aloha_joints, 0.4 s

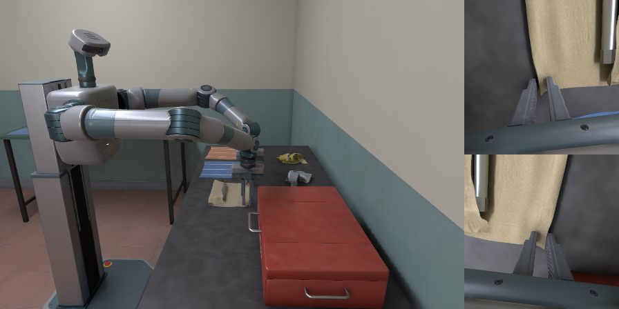R joints 94 14 -117 73 -76 65 -35, 697 -65 15, -2 4 -100, 100 0 -2, 18. L joints 93 21 -115 73 -78 67 -42, 709 144 15, -2 -3 -100, -100 0 2, 18. Torso joints 657. Base. Camera 685 -1274 625, -4 95 -31, 100 4 -1
[1.623, 0.374, -2.015, 1.282, -1.359, 1.166, -0.724, 0.14, 1.639, 0.240, -2.045, 1.271, -1.327, 1.134, -0.611, 0.14, 0.657, 0.000, 0.000, 0.000]

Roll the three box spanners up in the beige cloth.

[1.709, 0.441, -2.034, 1.471, -1.358, 1.154, -0.621, 0.20, 1.712, 0.283, -2.038, 1.430, -1.328, 1.135, -0.509, 0.21, 0.658, 0.000, 0.000, 0.000]
